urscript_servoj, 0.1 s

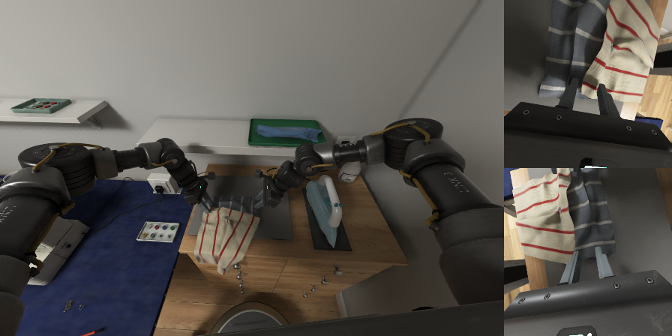R joints 87 27 -114 102 -36 -5 -101, 517 -66 937, 10 49 -86, 99 -15 3, 28. L joints 83 24 -107 79 -59 19 -130, 533 142 907, -20 -33 -92, -98 15 16, 36. Torso joints 827. Base. Head -5 45. Camera 131 -7 1526, 70 -6 -71, -9 -100 0
servoj([1.5190, 0.4741, -1.9866, 1.7881, -0.6220, -0.0816, -1.7692]) # right
rq_move(191) # right
servoj([1.4492, 0.4175, -1.8761, 1.3732, -1.0334, 0.3236, -2.2732]) # left
rq_move(171) # left
set_torso([0.827])
set_base([0.000, 0.000, 0.0000])
set_head([-0.0874, 0.7871])

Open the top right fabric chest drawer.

servoj([1.4524, 0.4181, -1.8769, 1.3912, -1.0304, 0.2903, -2.2606]) # left
set_base([0.000, 0.000, -0.0001])
